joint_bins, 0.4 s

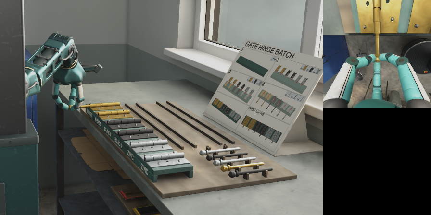R joints 40 21 91 12 -60 170, 507 -318 54, 24 -7 -97, -83 50 -24, 9, tips 0 -12 151, 12 7 151, -11 6 151. Torso joints 725. Base. Camera -1002 5 476, 89 -38 -26, -38 -92 5

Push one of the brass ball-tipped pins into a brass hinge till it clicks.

124 156 92 106 110 126 50 128 129 127 128 128 128 128 128 128 128 128 128 128
